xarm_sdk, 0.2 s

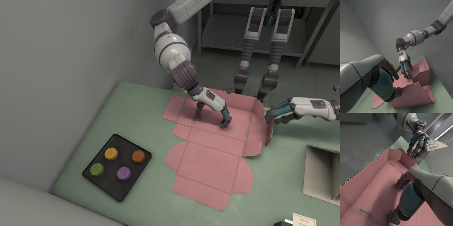R 797 -196 905, 17 -3 -99, 9 100 -1, 91, tips 21 3 153, 30 114 155, 6 113 155. L 787 40 976, 16 -57 -80, -22 77 -59, 28, tips 23 -37 152, 30 -85 155, 6 -85 154. Base. Camera 1261 -118 1654, -49 -29 -82, -33 94 -14
right.set_servo_cartesian([796.8, -196.5, 905.0, -179.2, 9.6, 175.0])
right.set_gripper_position(648)
right.move_thumb(21.2, 2.6, 153.4)
right.move_index(29.6, 114.0, 154.8)
right.move_middle(5.7, 113.3, 154.5)
left.set_servo_cartesian([787.1, 39.6, 976.5, -143.5, -0.2, -164.2])
left.set_gripper_position(198)
left.move_thumb(23.2, -37.0, 152.3)
left.move_index(29.6, -85.1, 154.6)
left.move_middle(5.7, -85.2, 154.4)
base.move(0.0, 0.0, 0.0)

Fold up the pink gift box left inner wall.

right.set_servo_cartesian([796.7, -196.8, 896.0, -177.4, 9.5, 175.3])
right.set_gripper_position(647)
right.move_thumb(21.3, 2.4, 153.4)
right.move_index(31.2, 113.8, 154.6)
right.move_middle(5.7, 113.4, 154.5)
left.set_servo_cartesian([789.5, 56.4, 941.6, -143.2, -0.4, -164.1])
left.set_gripper_position(295)
left.move_thumb(23.2, -26.0, 153.3)
left.move_index(29.5, -88.3, 154.6)
left.move_middle(5.8, -88.4, 154.4)
base.move(-0.1, 0.0, 0.0)
